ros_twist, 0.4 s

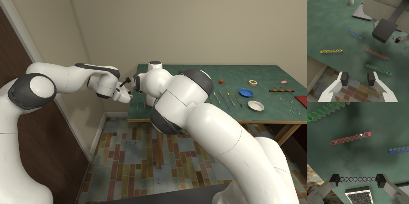R 697 -124 850, 1 2 -100, 90 -43 0, 71. L 757 35 876, 21 -79 -57, -97 -26 0, 37. Camera -81 -11 1523, 75 -10 -66, -14 -99 0

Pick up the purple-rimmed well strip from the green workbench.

right_twist: {linear: {x: 0.006, y: 0.033, z: 0.020}, angular: {x: 1.29, y: -0.48, z: 0.33}}
right_gripper: {position: 0.065}
left_twist: {linear: {x: 0.000, y: 0.000, z: 0.000}, angular: {x: 0.00, y: 0.00, z: 0.00}}
left_gripper: {position: 0.037}
